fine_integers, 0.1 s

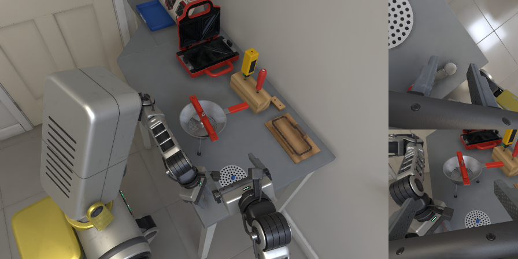R 374 -77 1149, 24 87 -43, 97 -19 16, 110. L 344 -39 878, 27 -37 -89, -81 -59 0, 42. Base. Camera 108 -298 1815, 31 46 -83, 84 -54 2
37358,-7750,114946,-16714,-15286,-12063,11000,34358,-3853,87850,25526,-13022,6106,4171,0,0,0

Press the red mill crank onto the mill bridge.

37357,-7743,114950,-16713,-15287,-12063,11000,34358,-3852,85449,25512,-13032,6119,4171,-13,2,0
